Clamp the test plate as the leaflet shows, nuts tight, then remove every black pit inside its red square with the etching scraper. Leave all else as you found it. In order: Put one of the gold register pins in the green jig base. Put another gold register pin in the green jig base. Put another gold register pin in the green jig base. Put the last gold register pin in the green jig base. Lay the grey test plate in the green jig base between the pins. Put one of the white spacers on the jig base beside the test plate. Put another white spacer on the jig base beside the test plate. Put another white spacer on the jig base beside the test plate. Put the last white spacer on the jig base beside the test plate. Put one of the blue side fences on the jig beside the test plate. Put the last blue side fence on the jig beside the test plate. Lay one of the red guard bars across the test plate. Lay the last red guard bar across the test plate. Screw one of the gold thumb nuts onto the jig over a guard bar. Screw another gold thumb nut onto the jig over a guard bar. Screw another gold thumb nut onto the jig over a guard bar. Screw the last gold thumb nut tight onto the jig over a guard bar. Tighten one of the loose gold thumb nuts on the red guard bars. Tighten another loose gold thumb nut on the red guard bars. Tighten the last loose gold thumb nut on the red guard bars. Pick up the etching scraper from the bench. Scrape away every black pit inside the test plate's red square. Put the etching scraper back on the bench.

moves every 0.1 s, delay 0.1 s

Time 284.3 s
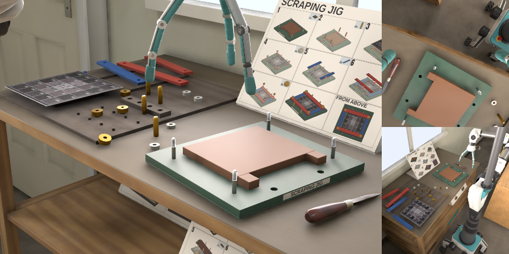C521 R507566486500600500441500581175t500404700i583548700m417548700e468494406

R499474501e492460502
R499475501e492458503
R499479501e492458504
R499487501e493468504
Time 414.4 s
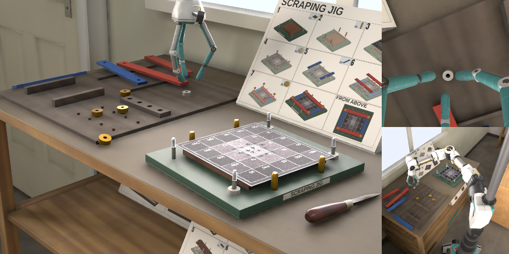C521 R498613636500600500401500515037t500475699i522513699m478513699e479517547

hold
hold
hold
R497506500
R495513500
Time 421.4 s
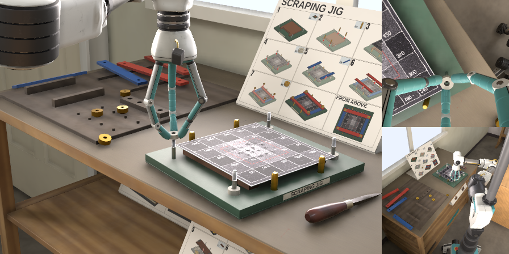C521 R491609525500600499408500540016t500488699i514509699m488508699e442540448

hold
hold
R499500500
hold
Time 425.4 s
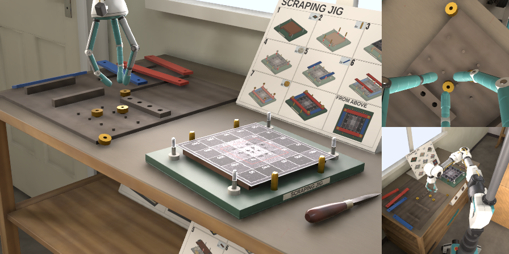C521 R452603595510599489419514557030t500478699i519511700m482511699e482524520

R444499546499505497500e494483579
R449499550498505498500
R453499555498505498500
R457498558498505498500
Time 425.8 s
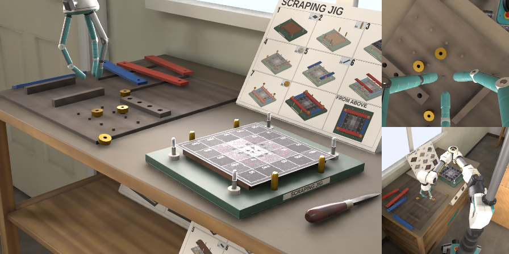C521 R436603611512598486423518561030t500478699i519511700m482511699e479518547

R458499559499505497500
R458499559499505497500e467493572
R458499559499505497500e464494567
R458498560499505497500e459495565
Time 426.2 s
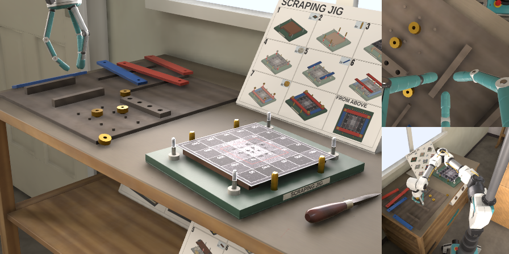C521 R423603630515597483428522565030t500478699i519511700m482511699e468516572

R458498560499504497500e455499562
R458499559500504497500e452500558
R458499559500504497500
R459501559500505497500
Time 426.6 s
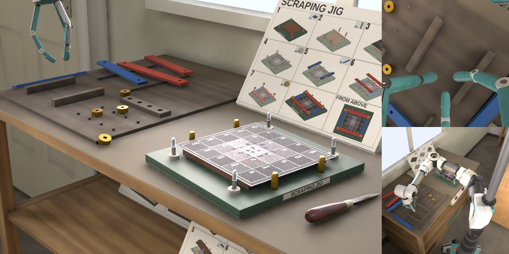C521 R410603649517597480432526568030t500478699i519511700m482511699e453515592

R460503558499505496500
R464511551499504496500
R470518541500504497500
R480523526
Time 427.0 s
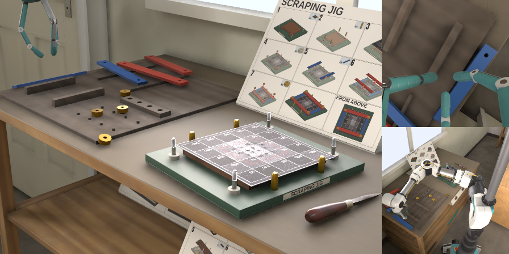C521 R398606667520595477436530571030t500478699i519511700m482511699e434519607

R490523513501502499500
R496516505
hold
hold
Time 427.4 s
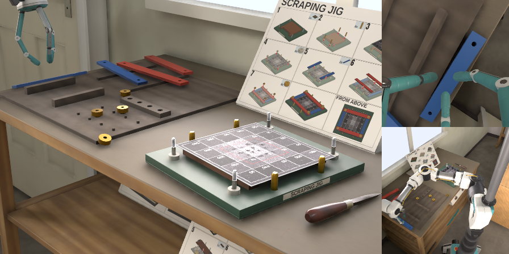C521 R396612670520595477438530572030t500478699i519511700m482511699e429523610

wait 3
R499499499
R499499498
R499499497
hold
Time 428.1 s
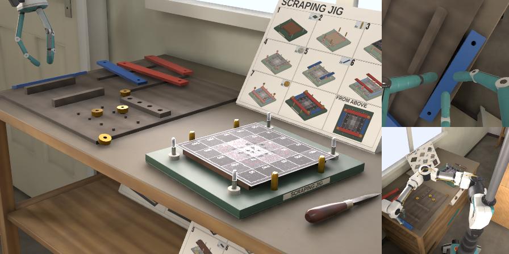C521 R396612670520595478438530572030t500478699i519511700m482511699e430523610

hold
hold
Rt500495500i505503500m495503500
hold
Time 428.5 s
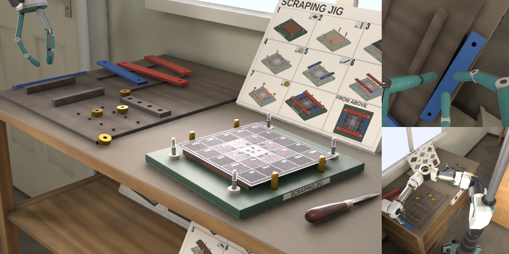C521 R396612670520595478438530572033t500477699i520511700m480512699e430523610

Rt500494500i505503500m494503500
Rt500495500i505503500m494503500
Rt500496500i505503500m494503500
Ri505503500m494503500
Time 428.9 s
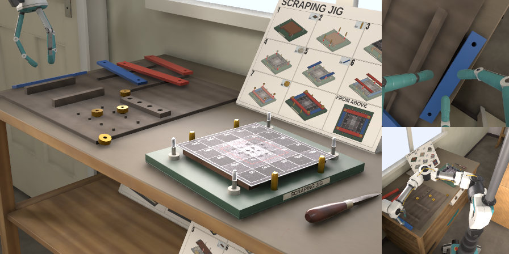C521 R396612670520595478438530572049t500470699i527516700m472516699e430523610

Ri506503500m494503500
Ri506503500m494504500
Ri505503500m494503500
Ri504503500
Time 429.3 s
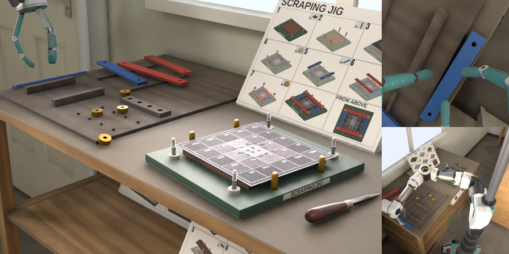C521 R396612670520595478438530572061t500469699i534519700m465520699e430523610

Ri503502500m498501500
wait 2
R501507504
R502515509500500501500e491508505
R503524511
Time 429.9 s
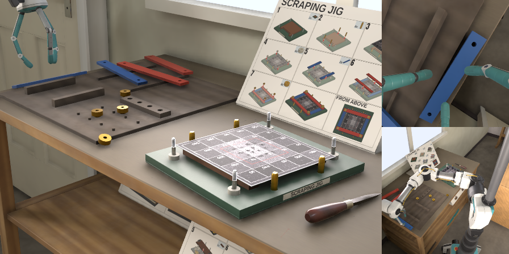C521 R396613671520595478438530572064t500469699i536521700m463521699e429524610

R502527509
R501525505
R500520502
R499513500
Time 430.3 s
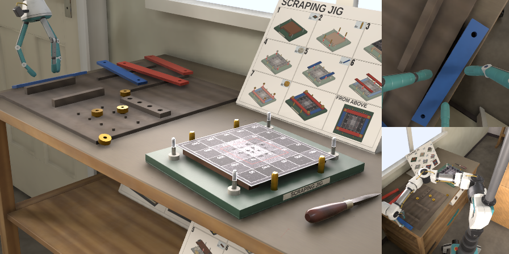C521 R397621673519595477438530572064t500469699i536521700m463521699e426529612

hold
hold
hold
Rm500501501
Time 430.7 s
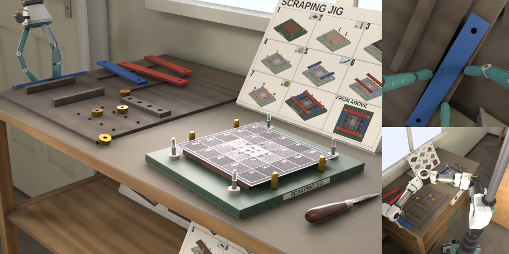C521 R397624674519596478438529572064t500469699i536521700m463521699e426530612

hold
Rt500506502m500502501
hold
Rt500507501m499503501
Rt500510500
